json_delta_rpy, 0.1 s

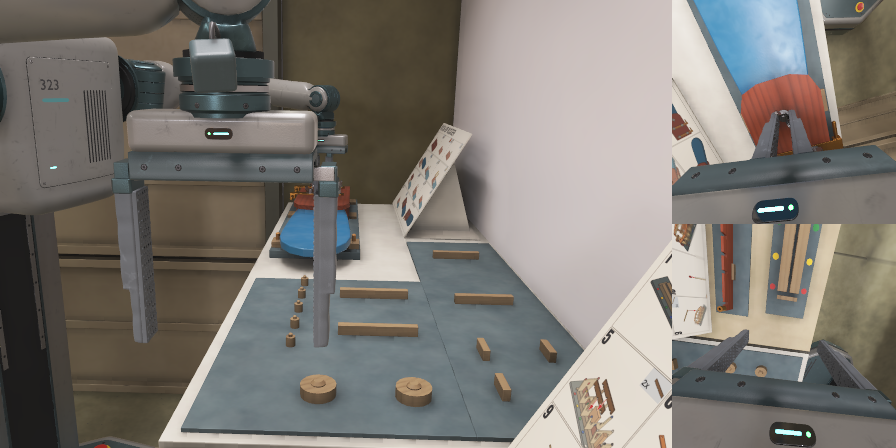R 641 -418 177, 0 0 -100, -96 -28 0, 128. L 360 623 73, 0 0 -100, -99 -13 0, 19. Base. Camera 836 -777 360, -29 93 -24, 95 30 2

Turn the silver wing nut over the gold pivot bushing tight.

{"left": {"position": {"x": -0.1, "y": -0.3, "z": 0.0}, "rotation": {"roll": 0.0, "pitch": -0.1, "yaw": -6.3}, "grip": 0.00}}
